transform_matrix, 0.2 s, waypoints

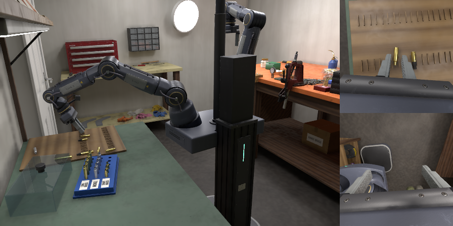R 303 -346 408, 0 0 -100, 0 -100 0, 110. L 275 633 52, -16 -48 -86, -95 32 0, 22. Base. Camera -1065 839 547, 84 -45 -31, -48 -87 -4
right matrix: 1.000 0.000 -0.002 0.303 0.000 -1.000 -0.001 -0.346 -0.002 0.001 -1.000 0.408; gripper: 0.110
left matrix: -0.275 -0.948 -0.158 0.275 -0.820 0.317 -0.477 0.633 0.502 -0.001 -0.865 0.052; gripper: 0.022
base: 0.000 0.000 0.000

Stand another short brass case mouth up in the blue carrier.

right matrix: 1.000 0.000 -0.001 0.303 0.000 -1.000 0.000 -0.346 -0.001 0.000 -1.000 0.408
left matrix: -0.275 -0.948 -0.158 0.275 -0.820 0.318 -0.477 0.633 0.503 -0.001 -0.865 0.040
